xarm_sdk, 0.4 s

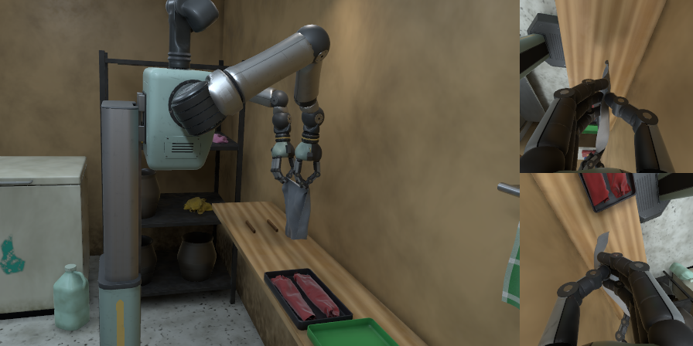R 502 54 316, -1 6 -100, -96 29 2, 0, tips 0 -5 144, 23 -4 144, 0 10 149, -23 0 144. L 507 254 278, 5 -24 -97, 100 6 3, 0, tips 0 6 143, 23 -6 144, 0 -11 147, -23 -6 145. Base. Camera -122 -1311 691, 31 92 -23, 95 -30 6
right.set_servo_cartesian([502.2, 53.9, 315.9, 178.7, 3.3, -107.2])
right.set_gripper_position(0)
right.move_thumb(0.0, -5.1, 144.1)
right.move_index(23.0, -3.5, 144.1)
right.move_middle(0.0, 9.6, 148.9)
right.move_ring(-23.0, -0.4, 144.4)
left.set_servo_cartesian([507.4, 253.6, 278.0, 178.1, 13.9, 93.0])
left.set_gripper_position(0)
left.move_thumb(0.0, 6.2, 142.7)
left.move_index(23.0, -6.1, 144.5)
left.move_middle(0.0, -11.1, 147.0)
left.move_ring(-23.0, -6.0, 144.8)
base.move(0.0, 0.0, 0.0)

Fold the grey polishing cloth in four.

right.set_servo_cartesian([504.3, 50.9, 297.6, 179.5, 2.9, -96.1])
right.move_thumb(0.0, 2.0, 140.8)
right.move_index(23.0, -3.2, 144.2)
right.move_middle(0.0, -1.8, 144.6)
right.move_ring(-23.0, -0.1, 144.9)
left.set_servo_cartesian([506.9, 265.5, 283.8, 178.8, 6.7, 91.3])
left.set_gripper_position(1)
left.move_thumb(0.0, 2.0, 140.6)
left.move_index(23.0, -5.8, 144.3)
left.move_middle(0.0, -4.5, 144.6)
left.move_ring(-23.0, -6.1, 144.3)
base.move(0.0, 0.2, 0.0)
